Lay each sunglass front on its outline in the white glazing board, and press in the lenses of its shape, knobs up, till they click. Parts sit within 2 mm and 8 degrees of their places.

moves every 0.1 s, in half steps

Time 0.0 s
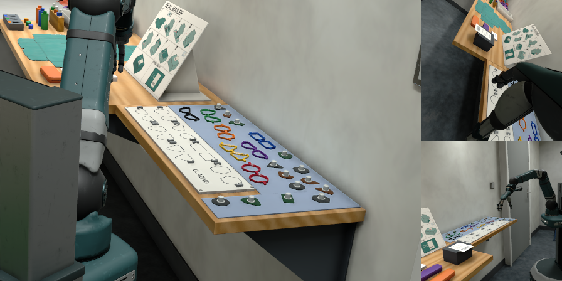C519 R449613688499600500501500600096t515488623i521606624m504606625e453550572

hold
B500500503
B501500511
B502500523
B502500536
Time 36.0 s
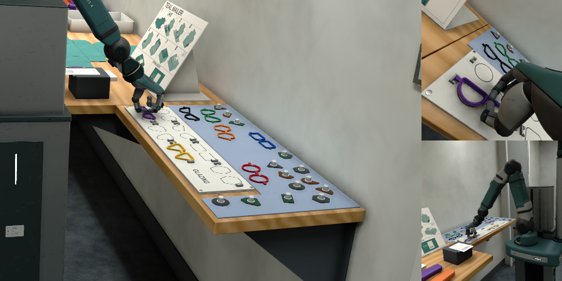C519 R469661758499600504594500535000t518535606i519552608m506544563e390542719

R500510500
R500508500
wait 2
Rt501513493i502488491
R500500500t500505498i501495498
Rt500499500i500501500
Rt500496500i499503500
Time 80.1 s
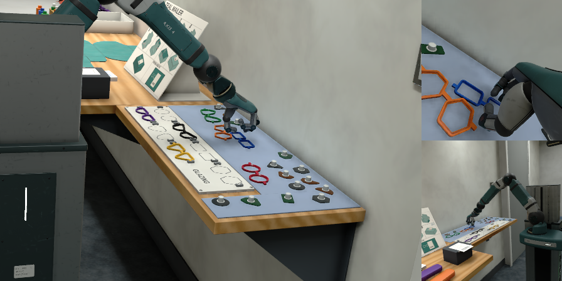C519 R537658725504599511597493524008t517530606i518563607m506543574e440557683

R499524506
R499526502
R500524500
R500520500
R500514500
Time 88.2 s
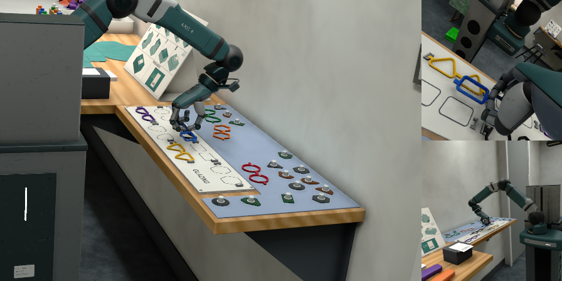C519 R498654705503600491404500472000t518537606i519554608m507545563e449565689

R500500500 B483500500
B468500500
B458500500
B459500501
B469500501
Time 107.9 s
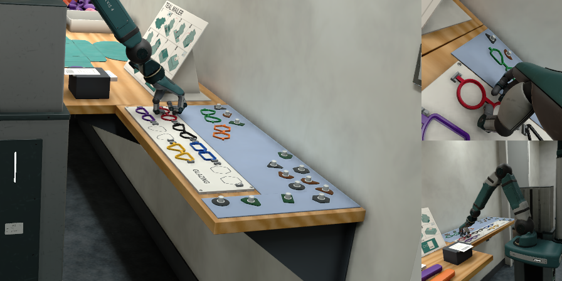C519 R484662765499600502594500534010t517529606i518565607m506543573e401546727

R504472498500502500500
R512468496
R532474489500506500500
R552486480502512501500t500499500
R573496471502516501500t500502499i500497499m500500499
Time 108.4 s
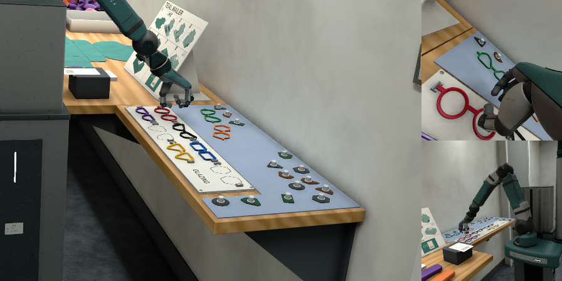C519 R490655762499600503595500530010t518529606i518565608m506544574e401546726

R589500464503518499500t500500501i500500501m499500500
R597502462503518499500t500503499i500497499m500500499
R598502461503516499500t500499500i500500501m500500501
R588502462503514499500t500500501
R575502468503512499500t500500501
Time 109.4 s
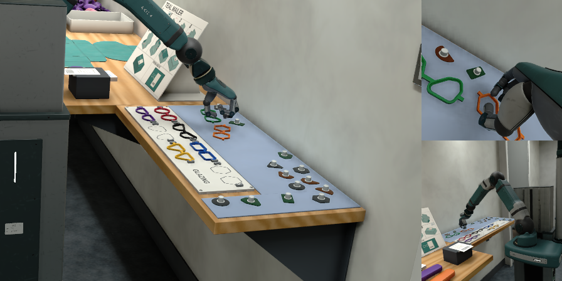C519 R523656750500600507599500510008t517531607i518564608m506543575e421556726

hold
hold
B501500500
B510500500
B524500500
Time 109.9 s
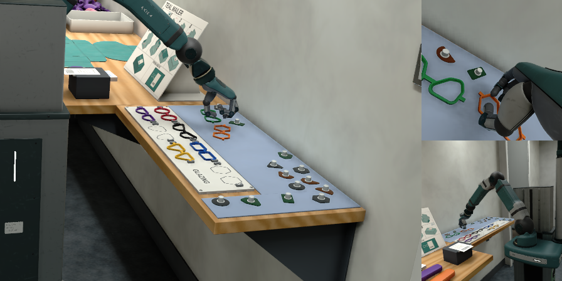C519 R522656752499600507599500510008t517531607i518564608m506543575e421556727

B539500500
B547500500
B546500500
B536500500
B520500500
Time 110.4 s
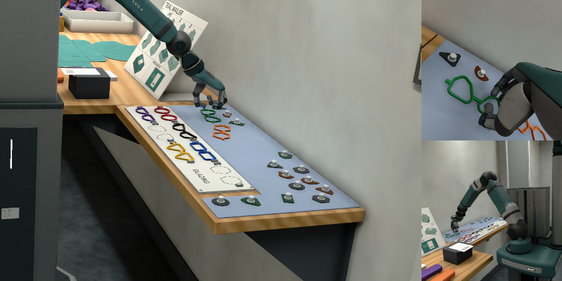C519 R514656773500600506599500510008t517531607i518564608m506543575e413556747

hold
hold
hold
hold
hold
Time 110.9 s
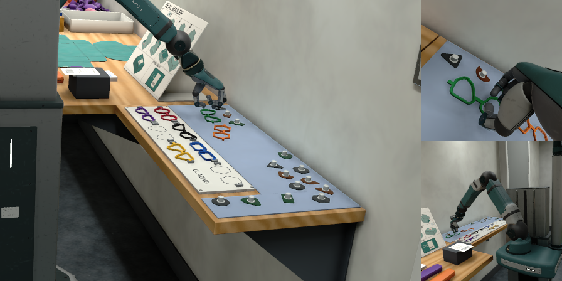C519 R514656773499600507599500510008t517531607i518564608m506543575e413556748

hold
R501502505
R504506512500498500500
R508514514
R506518513
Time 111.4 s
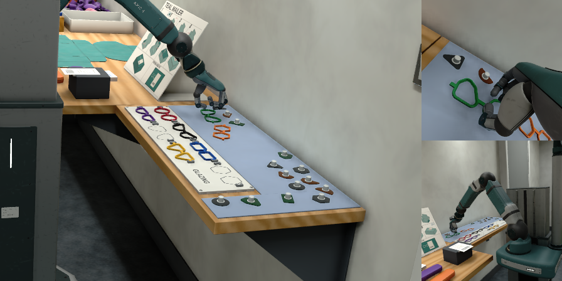C519 R515658775499600507599500511008t517531607i518564608m506543575e414557749

R504524509
R500526504500500500500
R499524502
R500522500
R500516500
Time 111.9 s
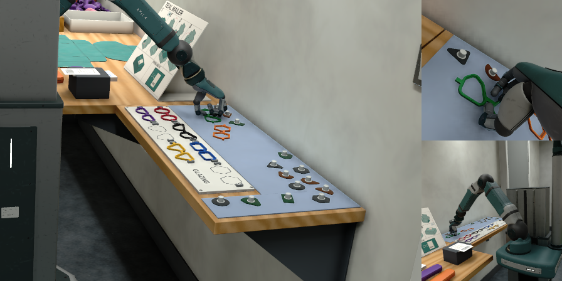C519 R515663775499600507599500512007t518531606i518563608m506543575e418560750

R500510500
Rt500499500i500501500
Rt500505500i500496500
hold
Rt500504501
Rt500502501i500496501
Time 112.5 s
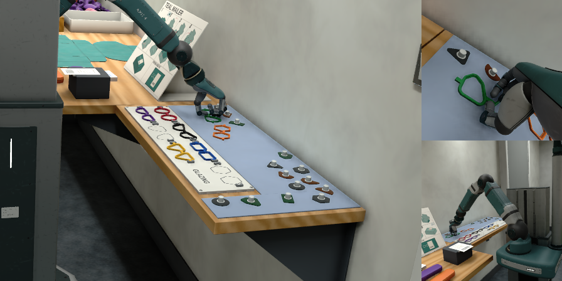C519 R516664776500600507599500512002t517535606i518560607m506543575e418560750

R497510501i500496501
Rt500501501i500496501
Rt500497500i500496500
Ri500496501
Ri500496501
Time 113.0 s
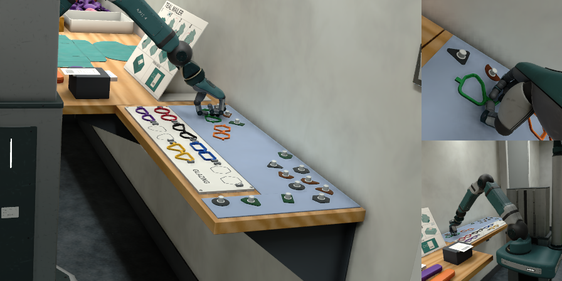C519 R516664776500600507599499511000t517535606i519555607m506543575e418560750

Ri500496501
Rt500503499i500498499m500500499
Rt501511496i501493496m500500497
Rt502517492i503488491
Rt502517491i503486490m500500497
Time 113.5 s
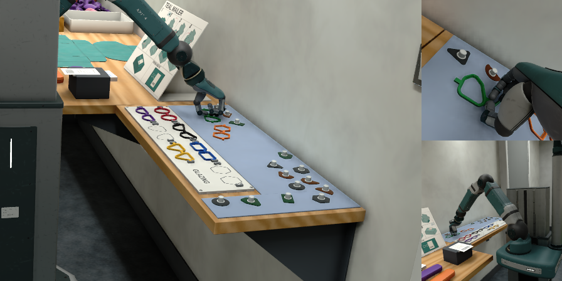C519 R516664776500600507599499511000t517535605i519553607m506544572e418560750

Rt502517491i503484490m500500497
Rm500500497
Rm500500497
Rt502517490i503484489m500500497
hold
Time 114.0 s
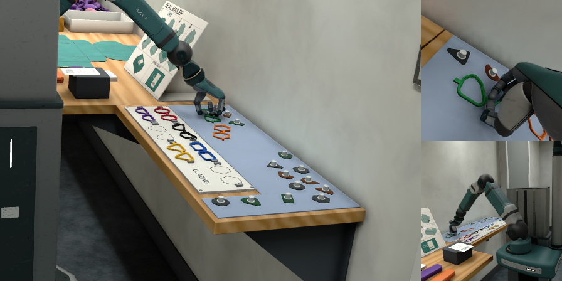C519 R516663776500600507599499512000t518536606i519553607m507544567e418560750

Rm500500497
R498508499
R498504499m500500497
R498500499
R498492499
R498486499m500501499
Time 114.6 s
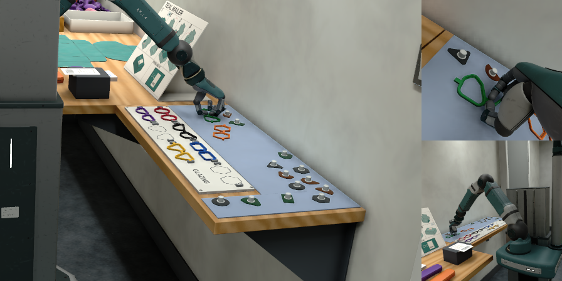C519 R515663776499600507599500512000t517535606i519553608m507544564e417559750

R500478500
R498468499
R493460500497498501500
R481460500493490503500
R467468501488482504500
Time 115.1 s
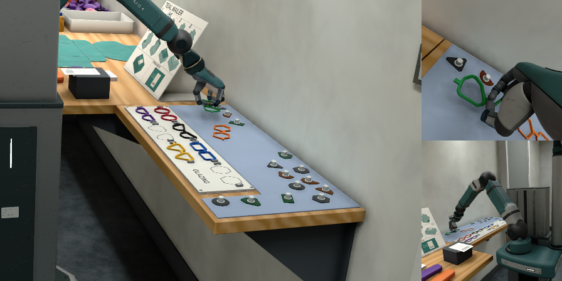C519 R513655775498600505599501515000t517535606i519553608m507545563e413556749

R447474503481474508500
R430480505477464512500
R415484505473456514500
R408484506473450514500
R404484505473448514500
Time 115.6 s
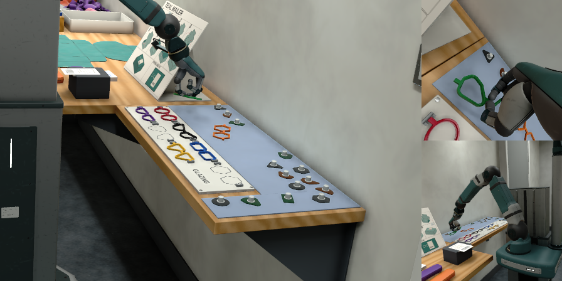C519 R494649775492598482588516545000t517535606i519553608m507545563e401549748

R403484507475446515500
R403484507475444515500
R404484505476444516500
R411484505476442516500
R424486506478442517500
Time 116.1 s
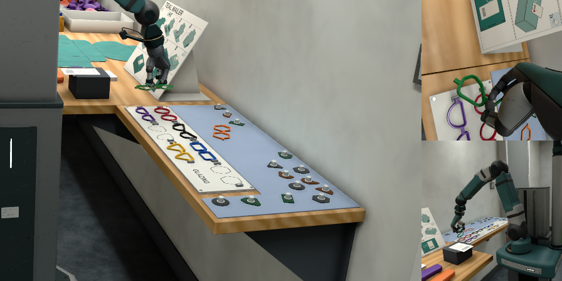C519 R469644775497590456552539576000t517535606i519553608m507545563e386544747

R445486507481444517500
R463486504481446517500
R479488504483446518500
R491492504485448517500
R498496503487448518500
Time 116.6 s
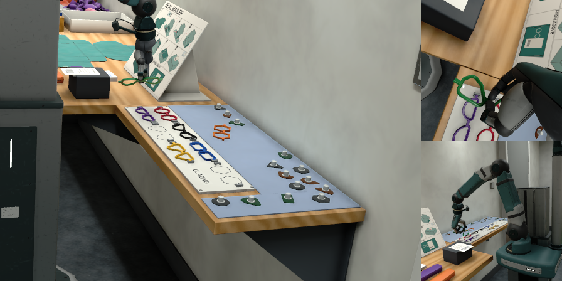C519 R461641776510582444504556583000t517535606i519553608m507545563e385544748

R499498502487448518500
R498500499489450519500
R498502499491450518500
R498504499493450519500
R498508499495450520500
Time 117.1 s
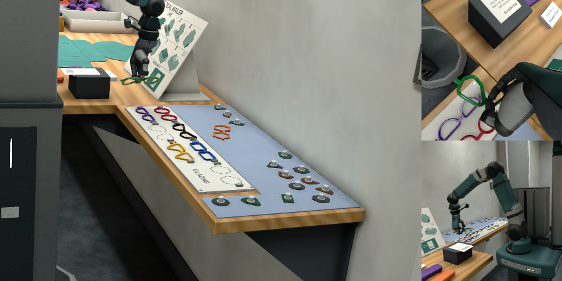C519 R461641776523580445457560568000t517535606i519553608m507545563e391546751

R498512499497452521500
R498514499498452522500
R499516497500452523500
R499516497500454523500
R501516498502454524500
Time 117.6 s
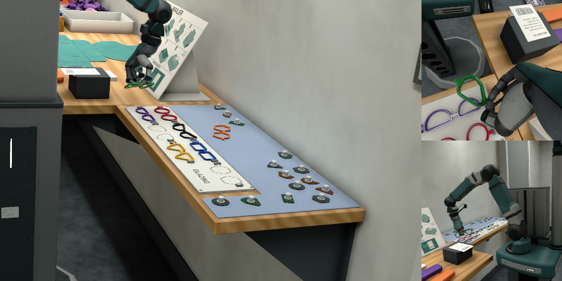C519 R461645775529585455422548540000t517535606i519553608m507545563e398549755

R501516498503454525500
R501516498506456525500
R501516498508458526500
R501516498510458527500
R501516498511460528500
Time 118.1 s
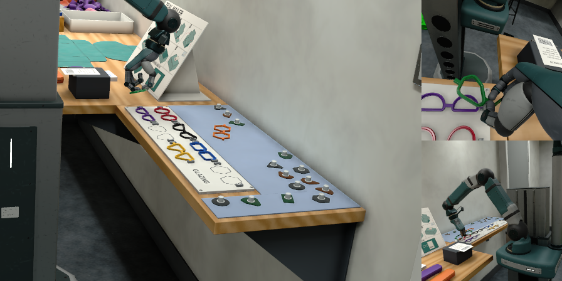C519 R461649775523593472403525505000t517535606i519553608m507545563e406554758

R502516497511462528500
R502516497513464529500
R503514499513468524500
R502510501511474521500
R500506500508482514500
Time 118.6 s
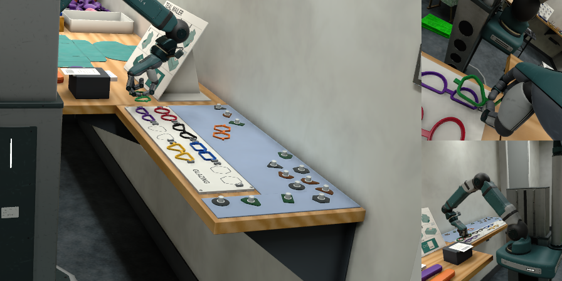C519 R461653775506599488403503476000t517535606i519553608m507545563e413559760

R500506500505490508500
R500502500502496504500
hold
hold
R500500500
B499500500
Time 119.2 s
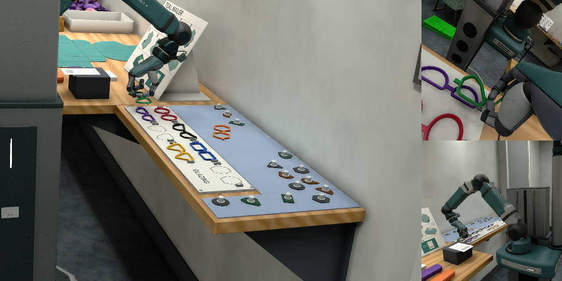C519 R461654775502600491404500472000t517535606i519553608m507545563e414560760

B493500500
B481500500
B468500500
B456500500
B447500499
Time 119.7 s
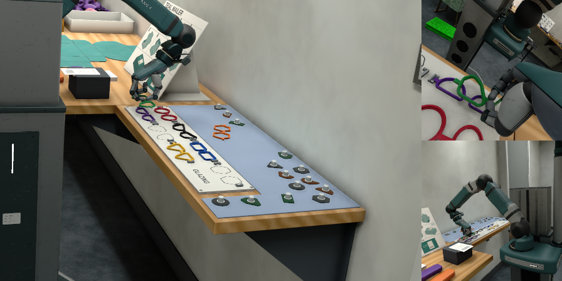C519 R465654764502600490404500472000t517535606i519553608m507545563e419560749

B440500499
B437500499
B437500500
B439500500
B446500500
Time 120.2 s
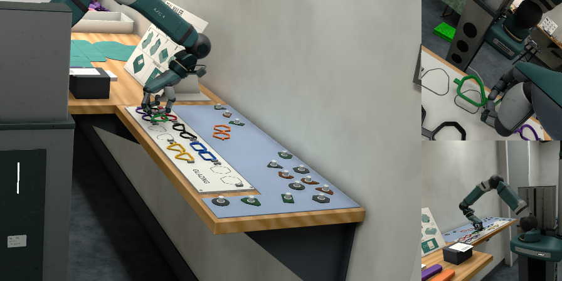C519 R477654733502600491404500472000t517535606i519553608m507545563e431560718

B455500499
B467500499
B480500500
hold
hold
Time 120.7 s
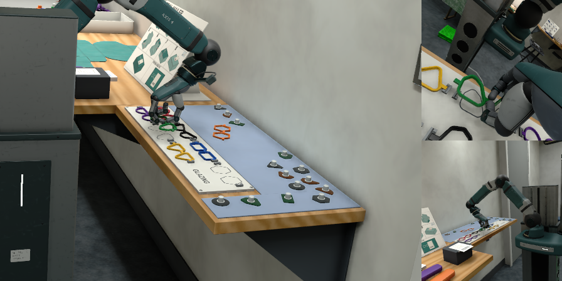C519 R483654718502600491404500472000t517535606i519553608m507545563e436560704

hold
hold
hold
hold
R498506508498498499500
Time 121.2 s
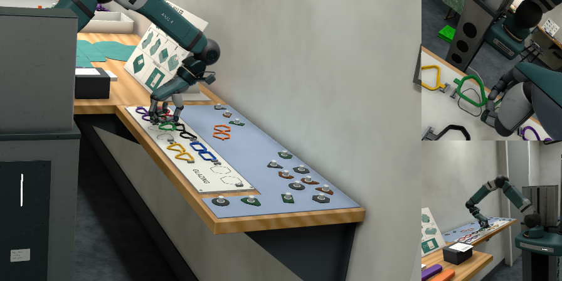C519 R483654719502600490404500472000t517535606i519553608m507545563e436560704

R494512515499498497500
R492522516499498497500
R495528513499498497500
R499528506
R500522500
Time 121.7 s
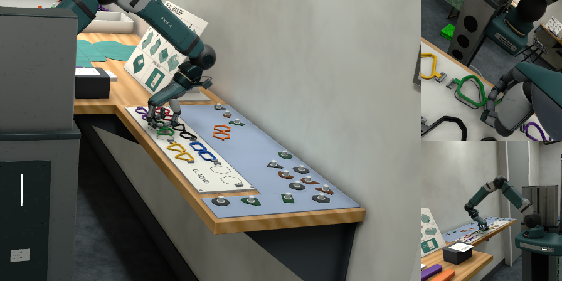C519 R481660722504599490404501471000t517535606i519553608m507545563e437561707

R501514498
R500510500
R500508500
hold
R500504500
